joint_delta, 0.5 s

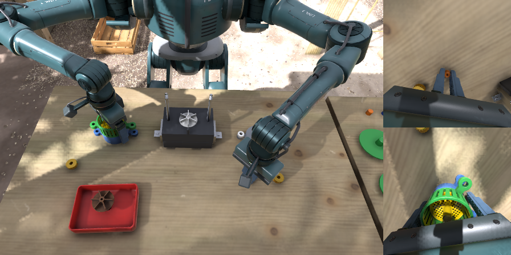R joints 99 55 -102 120 -88 83 -71, 391 -214 26, 1 0 -100, -71 -70 0, 93. L joints 101 31 -111 81 102 -77 1, 534 174 14, -1 0 -100, -71 -70 1, 13. Torso joints 266. Base. Camera 822 7 640, -58 1 -81, -1 100 2

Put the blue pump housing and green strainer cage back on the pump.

R499500500500499500500475 L500500500499500500500496
